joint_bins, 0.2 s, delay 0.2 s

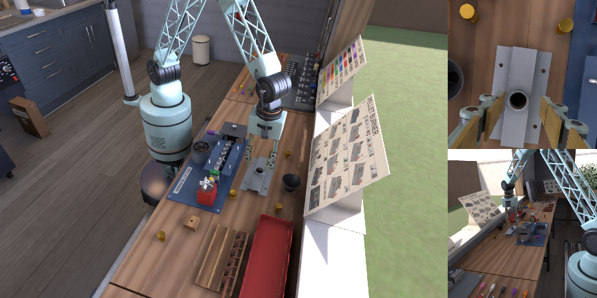R joints 123 32 103 -1 45 60, -380 -621 80, -1 1 -100, 4 100 1, 60. Torso joints 22. Base. Camera -1151 -692 823, 72 21 -66, 30 -95 3

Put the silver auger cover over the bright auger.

128 128 128 128 128 128 87 128 128 128 128
